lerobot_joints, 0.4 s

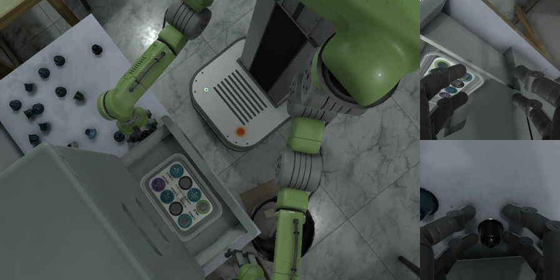R joints -12 -11 37 71 48 -114 -123, 459 -67 4, 2 19 -98, -99 10 0, 29, tips 18 -23 147, 18 22 146, -18 23 146, -18 -23 147. L joints 41 -1 66 47 81 -143 -118, 492 423 186, 24 -31 -92, 79 61 0, 53, tips 19 34 146, 18 -35 146, -18 -35 146, -18 35 147. Torso joints 719. Base. Camera 371 177 1230, -5 -6 -100, -78 63 0
{"right_j1.pos": -12.4, "right_j2.pos": -11.2, "right_j3.pos": 37.3, "right_j4.pos": 71.0, "right_j5.pos": 48.2, "right_j6.pos": -114.1, "right_j7.pos": -123.2, "right_grip.pos": 23, "right_thumb_x.pos": 18.4, "right_thumb_y.pos": -23.0, "right_thumb_z.pos": 146.6, "right_index_x.pos": 18.4, "right_index_y.pos": 22.2, "right_index_z.pos": 146.4, "right_middle_x.pos": -18.4, "right_middle_y.pos": 22.9, "right_middle_z.pos": 146.4, "right_ring_x.pos": -18.4, "right_ring_y.pos": -22.7, "right_ring_z.pos": 146.6, "left_j1.pos": 40.8, "left_j2.pos": -1.2, "left_j3.pos": 65.8, "left_j4.pos": 46.5, "left_j5.pos": 80.8, "left_j6.pos": -142.9, "left_j7.pos": -118.4, "left_grip.pos": 42, "left_thumb_x.pos": 18.7, "left_thumb_y.pos": 34.5, "left_thumb_z.pos": 146.5, "left_index_x.pos": 18.4, "left_index_y.pos": -34.6, "left_index_z.pos": 146.3, "left_middle_x.pos": -18.4, "left_middle_y.pos": -34.6, "left_middle_z.pos": 146.4, "left_ring_x.pos": -18.4, "left_ring_y.pos": 35.4, "left_ring_z.pos": 146.6, "t1.pos": 718.8, "forward.pos": 0.0, "left.pos": 0.0, "turn_left.pos": 0.0}

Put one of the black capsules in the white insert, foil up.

{"right_j1.pos": -13.1, "right_j2.pos": -11.1, "right_j3.pos": 37.4, "right_j4.pos": 70.9, "right_j5.pos": 47.7, "right_j6.pos": -114.1, "right_j7.pos": -122.1, "right_grip.pos": 26, "right_thumb_x.pos": 18.4, "right_thumb_y.pos": -24.0, "right_thumb_z.pos": 147.1, "right_index_x.pos": 18.4, "right_index_y.pos": 24.4, "right_index_z.pos": 146.7, "right_middle_x.pos": -18.4, "right_middle_y.pos": 24.2, "right_middle_z.pos": 146.6, "right_ring_x.pos": -18.4, "right_ring_y.pos": -25.4, "right_ring_z.pos": 145.9, "left_j1.pos": 40.8, "left_j2.pos": -1.2, "left_j3.pos": 65.8, "left_j4.pos": 46.5, "left_j5.pos": 80.8, "left_j6.pos": -142.9, "left_j7.pos": -118.4, "left_grip.pos": 42, "left_thumb_x.pos": 18.7, "left_thumb_y.pos": 34.7, "left_thumb_z.pos": 146.5, "left_index_x.pos": 18.4, "left_index_y.pos": -34.9, "left_index_z.pos": 146.3, "left_middle_x.pos": -18.4, "left_middle_y.pos": -34.9, "left_middle_z.pos": 146.4, "left_ring_x.pos": -18.4, "left_ring_y.pos": 35.5, "left_ring_z.pos": 146.5, "t1.pos": 718.8, "forward.pos": -0.1, "left.pos": -0.1, "turn_left.pos": 0.0}
